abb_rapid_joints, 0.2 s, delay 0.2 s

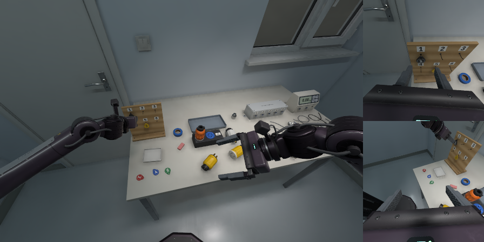R joints 8 66 3 136 -71 20 -122, 362 -124 307, 11 79 -61, 99 -10 5, 110. L joints 38 60 -45 113 -35 -54 -82, 614 272 230, 81 11 -58, 11 -99 -3, 54. Torso joints 786. Camera 136 2 700, 71 2 -71, 2 -100 0
T_ROB_R: MoveAbsJ [8.5,66.0,3.2,135.5,-70.5,20.2,-122.0], vmax, fine, tool0;
T_ROB_R: g_MoveTo 110.0;
T_ROB_L: MoveAbsJ [37.7,60.4,-45.4,112.5,-35.5,-54.3,-82.0], vmax, fine, tool0;
T_ROB_L: g_MoveTo 54.4;
Set_torso [786.0];

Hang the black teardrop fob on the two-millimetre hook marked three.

T_ROB_R: MoveAbsJ [8.3,66.0,3.4,135.7,-70.5,20.3,-121.9], vmax, fine, tool0;
T_ROB_L: MoveAbsJ [38.6,55.6,-46.1,107.7,-34.1,-58.5,-80.5], vmax, fine, tool0;
